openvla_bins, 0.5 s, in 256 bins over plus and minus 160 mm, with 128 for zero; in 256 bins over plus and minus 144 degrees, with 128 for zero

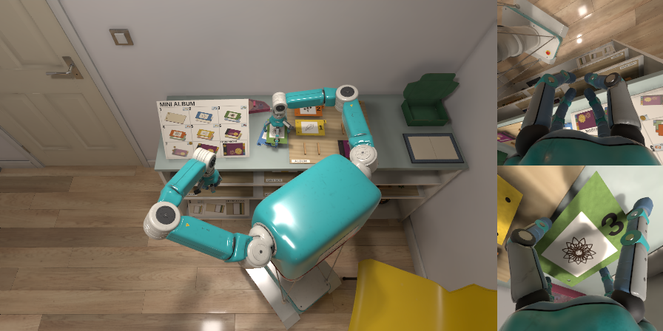R 146 -178 1587, 2 51 86, -100 -5 5, 102, tips 0 -58 123, 87 0 116, 0 57 123, -87 0 116. L -158 87 1304, 1 52 85, -93 32 -18, 22, tips 0 18 123, 18 0 123, 0 -18 123, -18 0 123. Base. Camera 1327, -1 -51 -86

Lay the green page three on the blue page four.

108 122 137 128 134 138 176 128 128 128 128 128 128 128 128 128 128 128 128 128 128 128 128 128 128 44 128 128 128 128 128 128 128 128 128 128 128 128 128 128 128
